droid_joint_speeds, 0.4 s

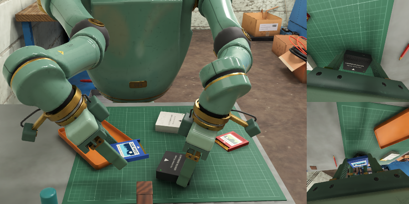R joints 89 -23 63 50 83 151 4, 650 -110 890, -10 56 -82, -98 -17 1, 56. L joints 83 -2 -46 39 99 -120 -46, 640 39 827, -12 -24 -96, 88 -47 1, 74. Torso joints 221. Camera 1169 -130 1254, -88 16 -45, 18 98 1

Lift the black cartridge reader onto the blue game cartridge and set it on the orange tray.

[0.00, 0.00, 0.00, 0.00, 0.00, 0.00, 0.00, 0.58, 0.00, 0.20, 0.01, 0.53, 0.27, -0.26, 0.93, 0.42, 0.000]
